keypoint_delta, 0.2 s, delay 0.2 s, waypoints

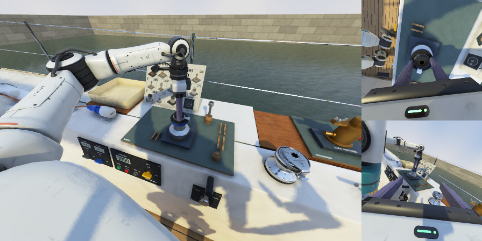R 355 219 -90, -47 7 88, 86 -21 47, 128. L -8 333 441, 0 100 0, -5 0 100, 56. Base. Head 33 40. Camera 494, 0 65 76, 100 0 0

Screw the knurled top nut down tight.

R500500500 L500500500501499484500499518 B500500500 E499500
